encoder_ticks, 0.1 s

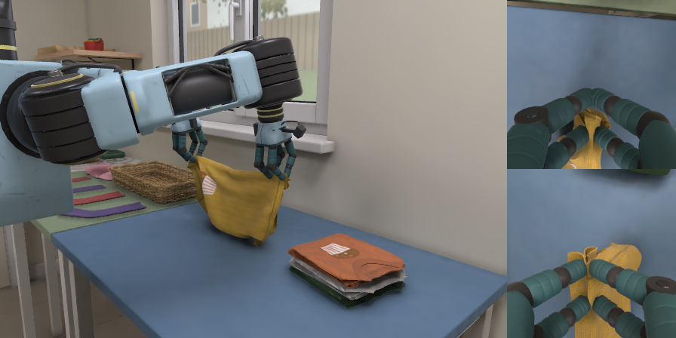R joints 105 27 -103 78 -84 80 47, 586 -125 180, 19 0 -98, -98 -5 -19, 0, tips 18 -10 128, 19 5 127, -19 8 128, -19 -8 129. L joints 103 41 -100 84 -87 82 42, 578 208 179, 18 0 -98, 98 -1 18, 0, tips 19 5 131, 19 -4 132, -19 -8 130, -19 9 130. Torso joints 638. Base. Camera -124 -758 392, 69 69 -21, 71 -70 1
3244,2355,875,2931,1092,2956,2582,0,18,-10,128,19,5,127,-19,8,128,-19,-8,129,3225,2509,908,3004,1061,2979,2529,0,19,5,131,19,-4,132,-19,-8,130,-19,9,130,638,0,0,2048

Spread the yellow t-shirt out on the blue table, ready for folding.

3273,2361,887,2932,1092,2972,2589,0,18,6,120,19,-16,114,-19,-17,113,-19,17,113,3253,2505,918,2993,1060,2987,2522,0,19,-17,117,19,31,107,-19,21,111,-19,-20,111,638,0,0,2048
